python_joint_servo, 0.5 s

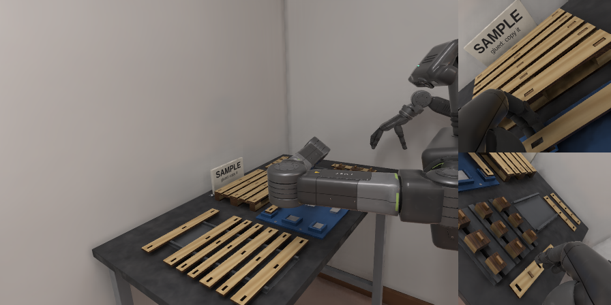R joints 113 110 -78 122 102 -76 -4, 338 -450 128, 0 0 -100, 95 30 0, 96, tips 15 -12 123, 21 106 124, 4 106 125, -13 107 122, -28 104 102. L joints 100 19 -89 100 51 -86 85, 557 0 28, 4 0 -100, -100 -4 -4, 21, tips 15 -29 124, 24 -65 125, 7 -65 126, -10 -43 56, -22 -41 51. Torso joints 171. Base. Camera 14 907 502, 65 -71 -27, -75 -66 -8
right.servo_j([1.972, 1.924, -1.356, 2.126, 1.785, -1.325, -0.075])
right.gripper.move(0.096)
right.move_thumb(0.015, -0.012, 0.123)
right.move_index(0.021, 0.106, 0.124)
right.move_middle(0.004, 0.106, 0.125)
right.move_ring(-0.013, 0.107, 0.122)
right.move_little(-0.028, 0.104, 0.102)
left.servo_j([1.740, 0.328, -1.562, 1.743, 0.883, -1.495, 1.477])
left.gripper.move(0.021)
left.move_thumb(0.015, -0.029, 0.124)
left.move_index(0.024, -0.065, 0.125)
left.move_middle(0.007, -0.065, 0.126)
left.move_ring(-0.010, -0.043, 0.056)
left.move_little(-0.022, -0.041, 0.051)
torso.move(0.171)
base.move(0.000, 0.000, 0.000)

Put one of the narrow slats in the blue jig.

left.servo_j([1.753, 0.329, -1.546, 1.745, 0.900, -1.510, 1.467])
left.gripper.move(0.006)
left.move_thumb(0.016, -0.040, 0.122)
left.move_index(0.023, -0.059, 0.124)
left.move_middle(0.006, -0.061, 0.124)
left.move_ring(-0.011, -0.042, 0.056)
left.move_little(-0.021, -0.041, 0.051)
